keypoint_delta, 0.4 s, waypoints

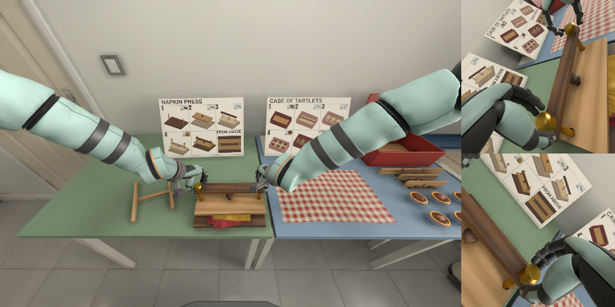R 110 445 329, 1 100 0, -11 0 99, 35, tips 13 15 104, 20 62 105, 5 62 105. L -116 444 326, 1 100 0, -61 0 -79, 34, tips 13 -16 104, 20 -63 105, 5 -63 105. Base. Head 0 34. Camera 571, 0 67 74, 100 0 0

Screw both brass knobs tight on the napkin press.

R502501500535499528462499473t500501500i500500500m500500500 L501500499543501492451501511t500501500i500500500m500501500 B500500500 E500499
